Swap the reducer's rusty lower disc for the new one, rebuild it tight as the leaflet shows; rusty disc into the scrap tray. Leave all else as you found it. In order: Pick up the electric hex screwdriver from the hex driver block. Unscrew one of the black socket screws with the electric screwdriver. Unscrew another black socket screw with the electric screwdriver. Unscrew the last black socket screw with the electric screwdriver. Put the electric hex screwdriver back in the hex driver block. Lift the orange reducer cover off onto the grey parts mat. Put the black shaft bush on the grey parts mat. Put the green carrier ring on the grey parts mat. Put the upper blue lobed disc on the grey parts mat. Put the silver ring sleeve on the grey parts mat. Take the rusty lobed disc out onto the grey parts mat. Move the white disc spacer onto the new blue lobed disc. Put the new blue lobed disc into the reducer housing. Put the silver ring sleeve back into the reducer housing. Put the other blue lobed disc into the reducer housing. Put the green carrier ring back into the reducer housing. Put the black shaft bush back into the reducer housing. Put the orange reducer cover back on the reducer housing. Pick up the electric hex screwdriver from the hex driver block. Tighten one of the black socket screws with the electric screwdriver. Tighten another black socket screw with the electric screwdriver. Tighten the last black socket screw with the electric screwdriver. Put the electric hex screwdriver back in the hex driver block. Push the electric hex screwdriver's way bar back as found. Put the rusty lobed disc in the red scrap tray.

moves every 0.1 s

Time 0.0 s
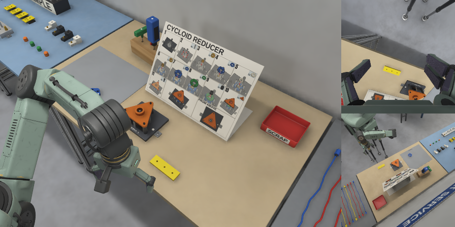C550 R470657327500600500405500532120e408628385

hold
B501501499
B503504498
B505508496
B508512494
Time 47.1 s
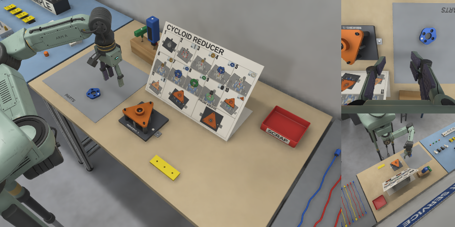C550 R445677443500600500424500565060e358639428

B493459501
B493461501
B493462501
B494465500
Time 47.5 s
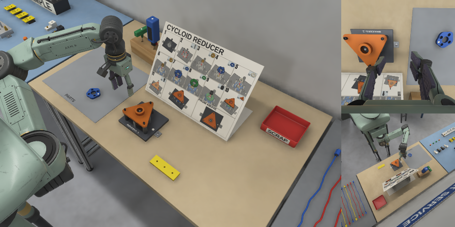C550 R455677430500600500424500565060e368639415

B494468500
B495471500
B496475501
B497478501
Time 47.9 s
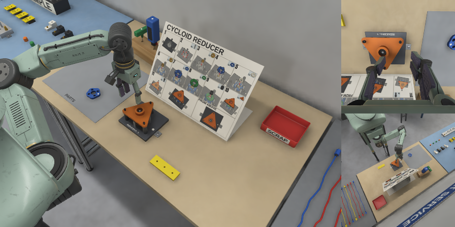C550 R463677421500600500424500565060e376639406

B497482500
B497486500
B498491500
B499495500
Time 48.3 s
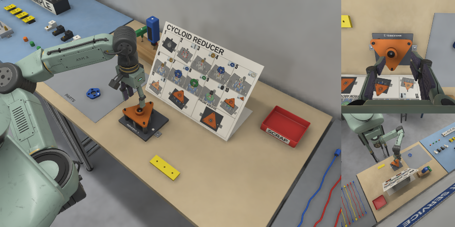C550 R466677417500600500424500565060e380639401

hold
hold
hold
R503500495500500500497
R507502491
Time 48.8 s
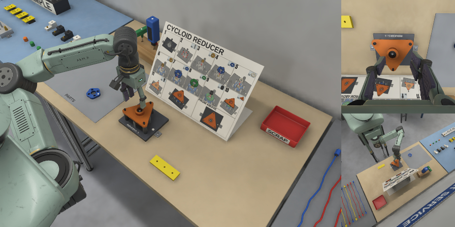C550 R467677416500600500424500565059e380639401

R508511490
R506520493500501500495
R503523496
R501518499
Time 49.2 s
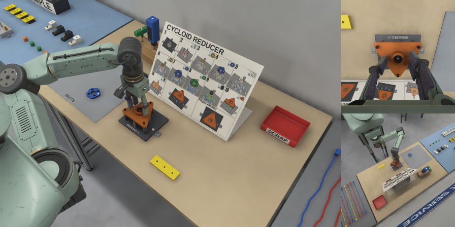C550 R469684413500600500424500565052e381641402

R500511500
R500504500
hold
R500500500500500500460
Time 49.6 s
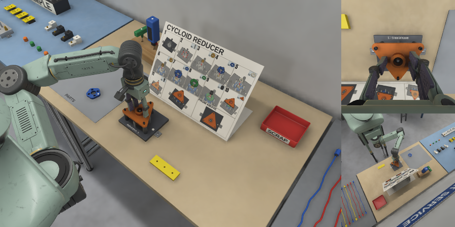C550 R469687413500600500424500565052e381643403

R500500500500500500460
R500500500500500500460
R500500500500500500460
R500500500500500500460
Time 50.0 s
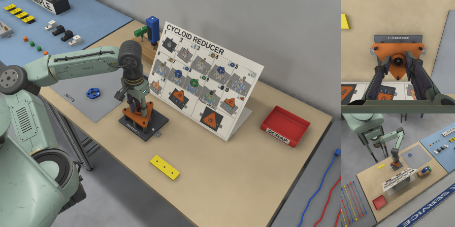C550 R469687413500600500424500565035e381643403

R500500500500500500465
hold
hold
hold
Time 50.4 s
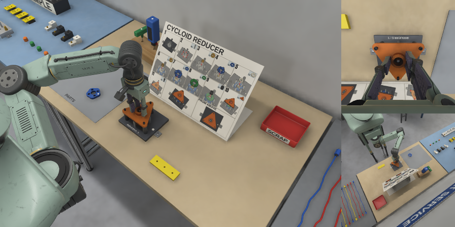C550 R469687413500600500424500565034e381643403

R500498500e499496498
R500497500
R500496500
R500496500
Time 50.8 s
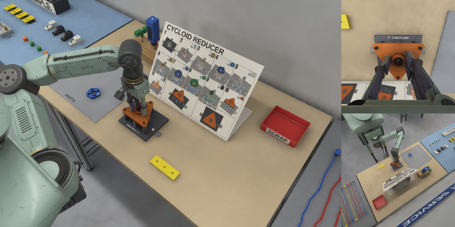C550 R469686413500600500424500565034e381642402

R500497500
R500498500
R500498500
hold
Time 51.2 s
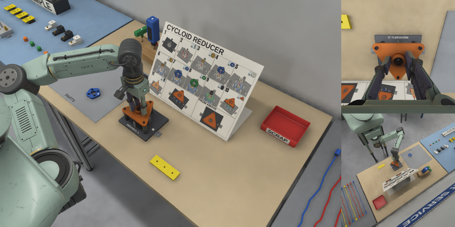C550 R469685413500600500424500565034e381642402

hold
hold
R500490500
R498480501
R490476508
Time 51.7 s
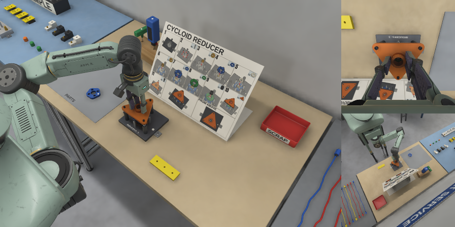C550 R469681413500600500424500565034e382640402

R480478517e490495492
R469486527e481501489
R462492533e477504487
R458498535e476496481
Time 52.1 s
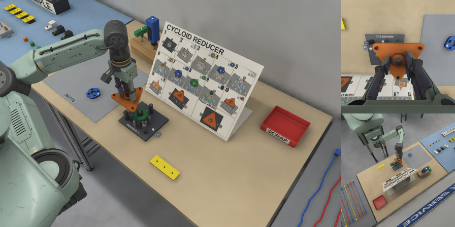C550 R457675423500600500424501565034e375640398

R458499536e480494482
R458499536e483501487
R458500536e486507492
R458500536e488508493
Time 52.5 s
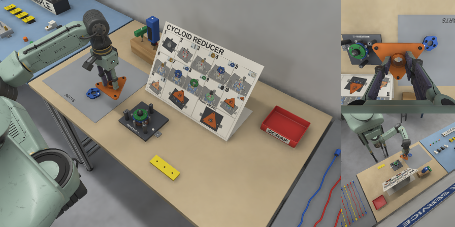C550 R440675438500600499424501566034e367640392

R457500536e491498491
R458500536e494491490
R458499537e497493494
R458499537e500500499
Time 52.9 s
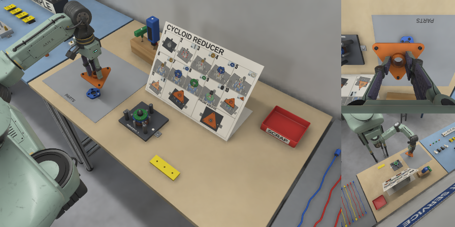C550 R422675453500600499424501565034e364639389

R458500537e502504503
R457500537e505504506
R459501536e507503508
R460508535e508506510
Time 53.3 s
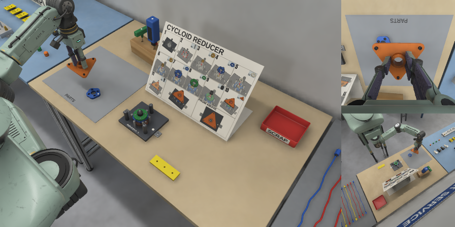C550 R407675467501600499424501565034e366641391

R463517533e508510511
R471531526e503516509
R481540517e497520505
R491537509e494519501
